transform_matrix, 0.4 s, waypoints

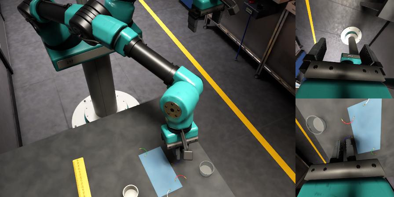R 870 -14 914, 26 -5 -96, -20 -98 0, 13. L 560 276 1096, 0 0 -100, 0 -100 0, 94. Camera 1151 -277 1607, -57 31 -76, 48 88 0
right matrix: 0.945 -0.200 0.260 0.870 -0.192 -0.980 -0.054 -0.014 0.266 0.001 -0.964 0.914; gripper: 0.013
left matrix: 1.000 0.000 0.000 0.560 0.000 -1.000 -0.001 0.276 0.000 0.001 -1.000 1.096; gripper: 0.094

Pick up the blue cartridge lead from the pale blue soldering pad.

right matrix: 0.951 -0.165 0.262 0.874 -0.159 -0.986 -0.045 -0.010 0.266 0.001 -0.964 0.875
